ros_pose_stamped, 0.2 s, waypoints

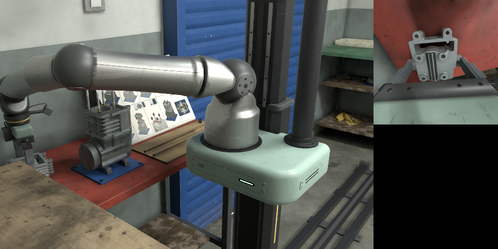R 372 -515 792, 0 0 -100, 20 98 0, 110. Base. Camera 806 509 1273, -71 -62 -35, -65 76 -1
pose: {position: {x: 0.3719, y: -0.5148, z: 0.7919}, orientation: {x: -0.099, y: -0.995, z: 0.001, w: 0.001}}
gripper: {position: 0.1100}
base: {forward: 0.0000, left: 0.0000, turn_left: 0.000}

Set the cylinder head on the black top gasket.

pose: {position: {x: 0.3718, y: -0.5149, z: 0.7909}, orientation: {x: -0.093, y: -0.996, z: 0.001, w: -0.002}}
gripper: {position: 0.0700}
base: {forward: 0.0000, left: 0.0000, turn_left: -0.001}
